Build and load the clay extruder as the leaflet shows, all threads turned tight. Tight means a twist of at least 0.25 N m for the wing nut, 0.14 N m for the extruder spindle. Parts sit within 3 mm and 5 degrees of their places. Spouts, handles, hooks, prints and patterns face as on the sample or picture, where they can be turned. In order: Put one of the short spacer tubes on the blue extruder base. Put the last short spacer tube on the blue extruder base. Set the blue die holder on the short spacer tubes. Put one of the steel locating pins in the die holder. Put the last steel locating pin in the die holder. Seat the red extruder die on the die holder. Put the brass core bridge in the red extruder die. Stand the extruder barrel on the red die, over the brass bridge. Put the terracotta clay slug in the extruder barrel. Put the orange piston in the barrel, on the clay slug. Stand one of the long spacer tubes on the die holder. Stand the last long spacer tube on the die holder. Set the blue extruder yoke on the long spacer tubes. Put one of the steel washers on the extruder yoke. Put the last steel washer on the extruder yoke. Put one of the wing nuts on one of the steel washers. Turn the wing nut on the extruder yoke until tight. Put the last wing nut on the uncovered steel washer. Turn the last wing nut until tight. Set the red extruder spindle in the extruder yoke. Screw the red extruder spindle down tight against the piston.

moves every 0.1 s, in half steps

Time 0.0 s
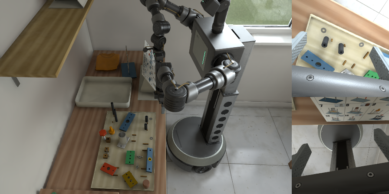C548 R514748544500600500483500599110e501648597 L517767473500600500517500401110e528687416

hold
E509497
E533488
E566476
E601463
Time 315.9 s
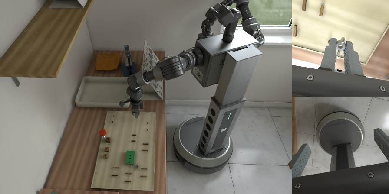C548 R611770632500600500593500538110e660671655 L478780467500600499496501600015e526672453

L491466612501490498500
L489468611500490500500
L490470614502490501500
L490470614502490501500e452490536
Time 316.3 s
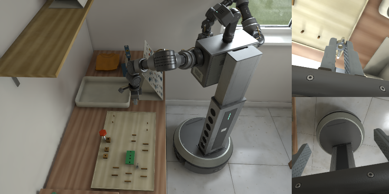C548 R611770632500600500593500538110e660671655 L476774490500600499490501599015e518668461

L490470614502490501500
L490472614500490500500
L489474616501490498500
L489474616501490498500
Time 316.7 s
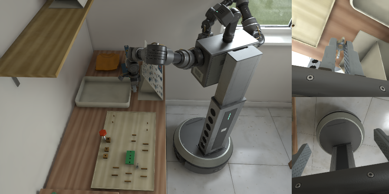C548 R611770632500600500593500538110e660671656 L474768513500600499483501599015e506666471

L490474614502490501500
L490474614502490501500
L489474616502490501500
L489476616502490501500
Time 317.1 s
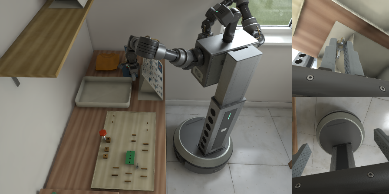C548 R611770632500600500593500538110e660670656 L472763535500600499476501597015e495665485

L489478616502490501500
L489480616502490501500e466488596
L491480618500490500500
L491480616500490500500
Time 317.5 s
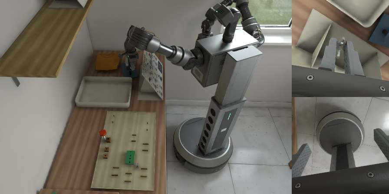C548 R611770632500600500593500538110e660671656 L470759558500600499469501595015e488663505

L491480618502490501500
L489484618502490501500
L489488618502490501500
L489492616502490501500
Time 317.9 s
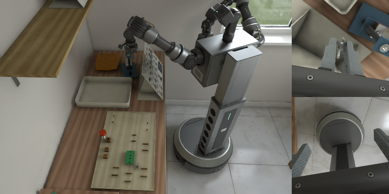C548 R611770632500600500593500538110e660671655 L468756582500600499462501592015e486660527

L490498607502492501500e496514593
L492506579502494501500e491522566
L494512548502496501500
L496510520
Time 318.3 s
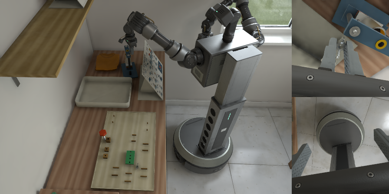C548 R611770632500600500593500538110e660671655 L466757599500600499457501590015e485663542

L498504506
hold
hold
hold
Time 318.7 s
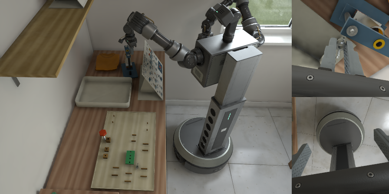C548 R611770632500600500593500538110e660671656 L466758599500600500457500590015e485663543

L487502502
L476504503
L467506505
L469508506
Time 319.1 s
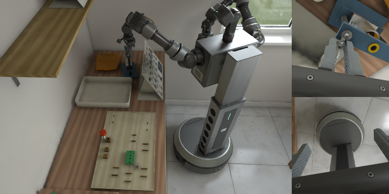C548 R611770632500600500593500538110e660671656 L462758600500600500457500590015e485664545

L480510505
L493512502
L500512500
L501510498
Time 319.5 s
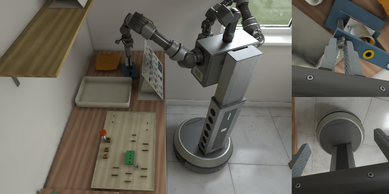C548 R611770632500600500593500538110e660671656 L460761601500600500457500590015e484666547

L500506500
hold
hold
L500502500500544500500e500500500
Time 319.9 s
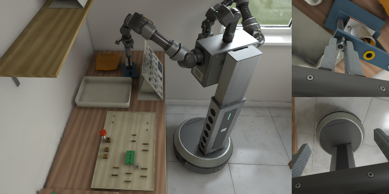C548 R611770632500600500593500538110e660671656 L460761601500600500457500590015e484666547

L500498500500590500500e502498501
L500498500500614500500e500498500
L500496500500618500500e502496501
L500494500500618500500e502498499
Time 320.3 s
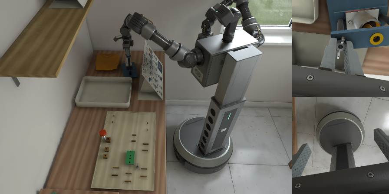C548 R611770632500600500593500538110e660670656 L460762601500600500525500597015e484666547

L500494500502618501500e502496499
L500494500502618501500e499500496
L500492500502618501500
L500492500500618500500e501500498
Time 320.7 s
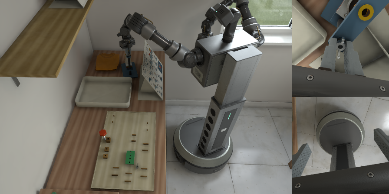C548 R611770632500600500593500538110e660671656 L460762601501600500588500548015e484666547

L500492500499612502500e501498498
L500492500502574501500e502496499
L502492501502530501500e504492499
Le502496499
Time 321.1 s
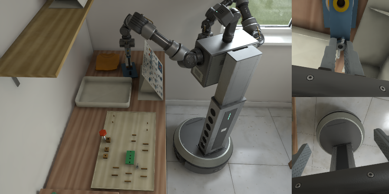C548 R611770632500600500593500538110e660671656 L460762601500600500600500498015e484666547

hold
hold
L502492501500500500531
hold
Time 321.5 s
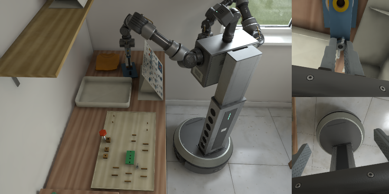C548 R611770632500600500593500538110e660671656 L460762601501600500600499498016e484666547

hold
hold
hold
hold
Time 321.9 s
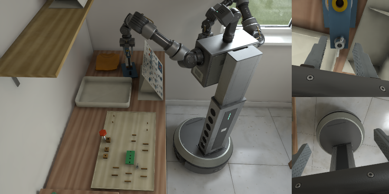C548 R611770632500600500593500538110e660671656 L460761601500600500600500498046e484665547

L493500488500492500500
L484496470500476500500
L474494459500464500500
L467498461500458500500
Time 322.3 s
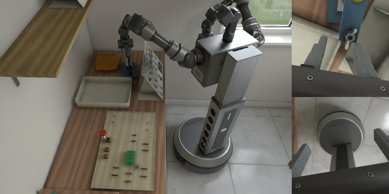C548 R611770632500600500593500538110e660671656 L456760595500600500599500515046e483666543

L465500477500458500500
L466502496500458500500
L472500511499458502500
L480500519499458502500
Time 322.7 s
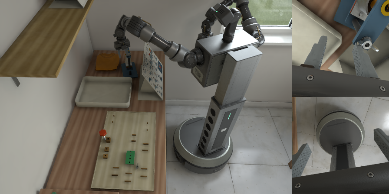C548 R611770632500600500593500538110e660671656 L450760595500600500590500543046e481668542

L491500524500458500500
L498500529500458500500
L513500529500458500500
L529500523500458500500
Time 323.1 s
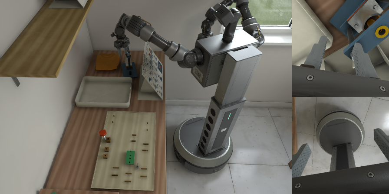C548 R611770632500600500593500538110e660671656 L451760600500600500574500567045e481670547

L541500510500458500500
L546498492500458500500
L544498477500458500500
L544498471501458498500
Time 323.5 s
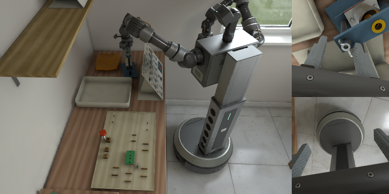C548 R611770632500600500593500538110e660671656 L459760598500600500551500586046e480670543

L537500467501458498500
L521500462500458500500
L503500461500458500500e487516459
L487500467498458499500e486518469
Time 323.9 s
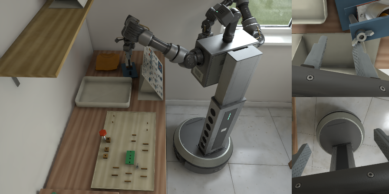C548 R611770632500600500593500538110e660671656 L462760591500600500524500597046e478672534

L477500479498458499500e490514483
L474502490500458500500e496508499
L474502503500458500500e498506508
L475500516500458500500
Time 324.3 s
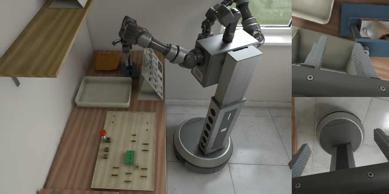C548 R611770632500600500593500538110e660671655 L458761589500600500499500600046e477674532

L484500527500458500500
L496500536500458500500
L514500539500458500500
L529498536500458500500
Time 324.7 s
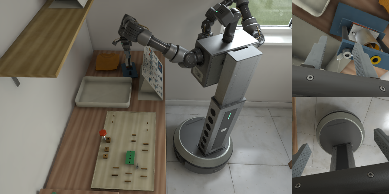C548 R611770632500600500593500538110e660671656 L457761596500600500466500594045e477674539

L542500527500458500500
L547498524500458500500
L548500514500460500500
L545500496500460500500e501494488
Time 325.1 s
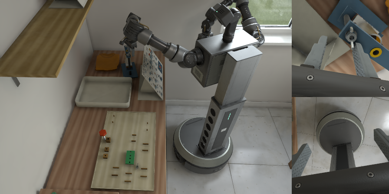C548 R611770632500600500593500538110e660671656 L466761600500600499441500581046e478674542

L533500480502458501500e501492475
L521500471501458498500
L505500468501458498500
L494500471500458500500e499498475
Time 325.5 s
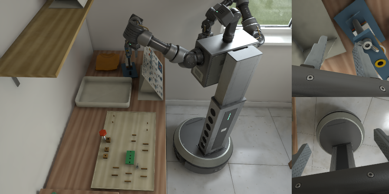C548 R611770632500600500593500538110e660671656 L470761595500600500420500560046e477674537

L483500480500458500500e503492484
L475500486498458499500
L470500497500458500500
L467500513500458500500
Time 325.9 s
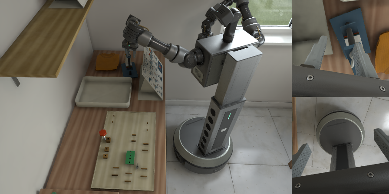C548 R611770632500600500593500538110e660671656 L465761593500600500406500534045e477673534

L475500530500458500500
L487500544500458500500
L493502540500468500500
L487506523500484500500
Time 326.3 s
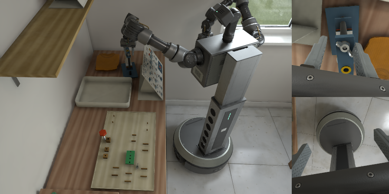C548 R611770632500600500593500538110e660671656 L462761600501600500400501510046e478674542

L485506508
L489504501
hold
hold
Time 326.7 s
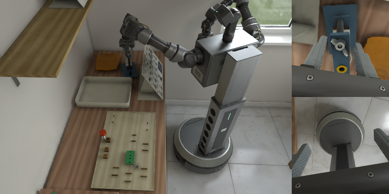C548 R611770632500600500593500538110e660671656 L460762601501600500400501509046e478674544

hold
hold
hold
L501500498
hold
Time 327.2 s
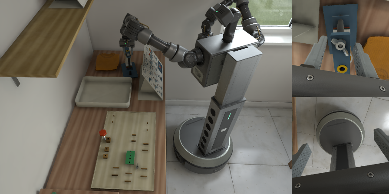C548 R611770632500600500593500538110e660671656 L460762601501600500400501509046e478674544

hold
hold
L502500501500500500497
hold
hold
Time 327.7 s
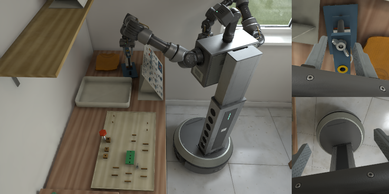C548 R611770632500600500593500538110e660671656 L460762601500600500400500509043e478674543

L500498500500500500497
hold
L500500500500500500497
hold
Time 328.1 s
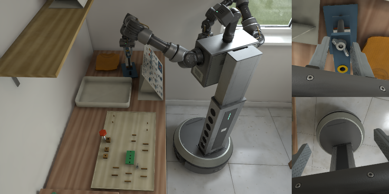C548 R611770632500600500593500538110e660671656 L460762601501600500400501509037e478674543

L500500500500500500497
hold
L500498500500500500497
hold
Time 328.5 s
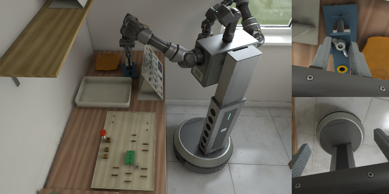C548 R611770632500600500593500538110e660671656 L460762601501600500400501509031e478674544

L502500501499500502497
hold
L502500501500500500497
hold
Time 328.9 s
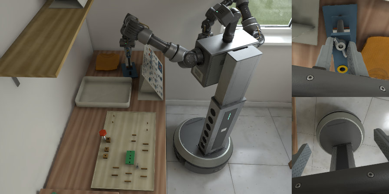C548 R611770632500600500593500538110e660671656 L460762601500600500400500509025e478674544

L500500500500500500497
hold
L501500498500500500497
hold
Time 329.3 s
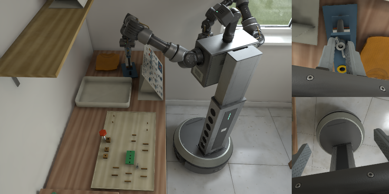C548 R611770632500600500593500538110e660671656 L460762601500600500400500509019e478674544

L501498498500500500497
L500498500
L502498501500500500497
hold
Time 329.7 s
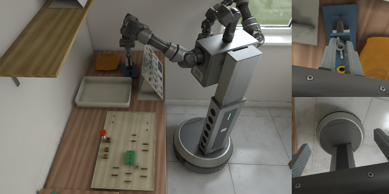C548 R611770632500600500593500538110e660671656 L460762601500600500400500509014e478674544

L502500501500500500497
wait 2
L502500501500522500500
L502500501500564500500
L502500501500596500500
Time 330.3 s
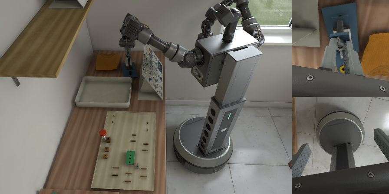C548 R611770632500600500593500538110e660671656 L460762601500600500404500527014e478673544

L502500501500610500500
L502500501500612500500
L504500501500612500500
L504500501500612500500
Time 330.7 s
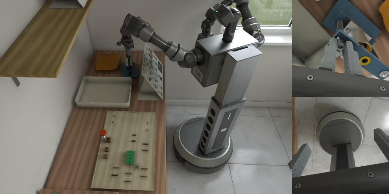C548 R611770632500600500593500538110e660671656 L459762601500600500448500586014e481670545

L504500501500612500500
L504500501500612500500
L504500499500612500500
L504500499498614499500e503496503
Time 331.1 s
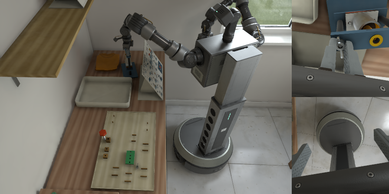C548 R611770632500600500593500538110e660671656 L459762601499600500522500598014e484666547

L504500499498612499500
L504500499501612498500e496506499
L504500499501612498500e499502498
L504500499500612500500e498502499
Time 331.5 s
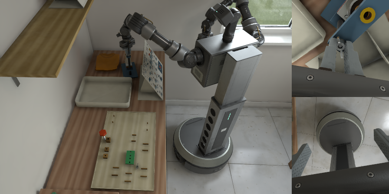C548 R611770632500600500593500538110e660671656 L460762601500600500584500555014e484666547

L504500499500612500500e500498500
L504500499500612500500e500500500
L502500499501614498500e500502500
L502500499498614499500e500502500
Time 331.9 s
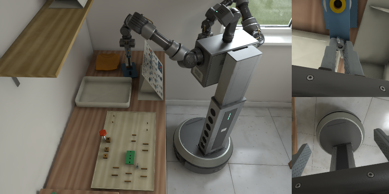C548 R611770632500600500593500538110e660671656 L460762601500600500598500481014e484666547

L502500499500614500500e498502499
L502500499500610500500e498500499
L502500499501612498500e498502499
L502500499500612500500
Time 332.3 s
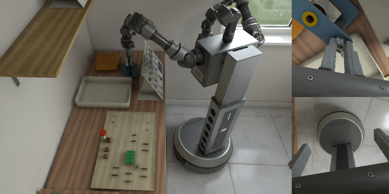C548 R611770632500600500593500538110e660671656 L460762601500600500557500418014e484666547

L502500499500612500500
L502500499500590500500
L502500499498550499500
hold
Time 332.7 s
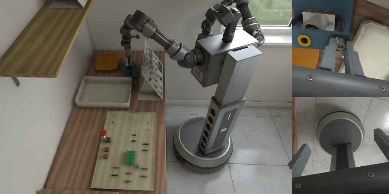C548 R611770632500600500593500538110e660671656 L460762601500600500504500400015e486664548

hold
hold
L502500499500504500515
hold
hold
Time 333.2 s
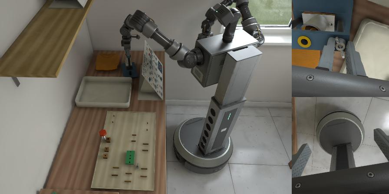C548 R611770632500600500593500538110e660671656 L460762601500600500502500400026e486664548

hold
hold
hold
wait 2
L500484500
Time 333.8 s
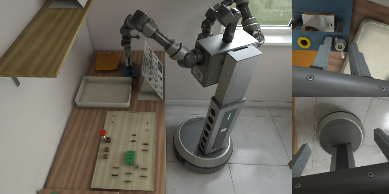C548 R611770632500600500593500538110e660671656 L460762601500600500501500400030e486664548

L499466496500498500500
L497446476500492500500e509478469
L491438454500484500500
L486446427500472500500
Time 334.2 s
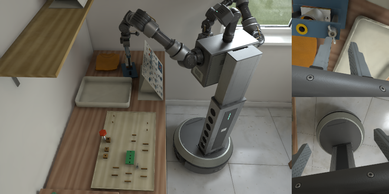C548 R611770632500600500593500538110e660671656 L459752595500600500509500400030e488660543

L482460410500464500500
L484476397500458500500
L484486396500458500500
L487496394498456499500
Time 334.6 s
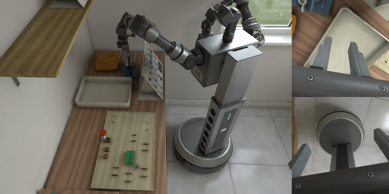C548 R611770632500600500593500538110e660671656 L455747575500600501536501407030e488658524

L489502395498458499500
L489506393498458499500
L491508393498458499500
L491512393498458501500
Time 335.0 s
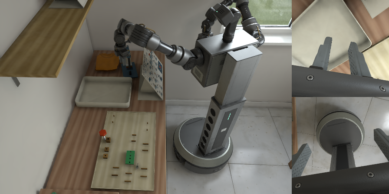C548 R611770632500600500593500538110e660671656 L453748554501600501562500421030e488661506

L495514394498458501500
L497516395500458500500
L498516393500458500500
L498520393498458499500
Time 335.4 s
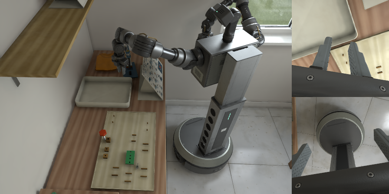C548 R611770632500600500593500538110e660671656 L453752533500600501582500442030e492666488

L500520394498458499500
L503522397498458499500
L503522397498458501500
L505524395498458501500
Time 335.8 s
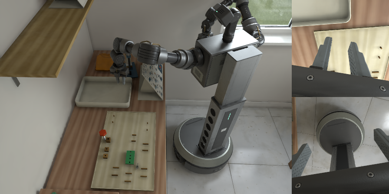C548 R611770632500600500593500538110e660671656 L453756514500600500594500465030e499669476

L507524398500458500500
L507524398500458500500
L509526396500458500500
L511528397498458499500
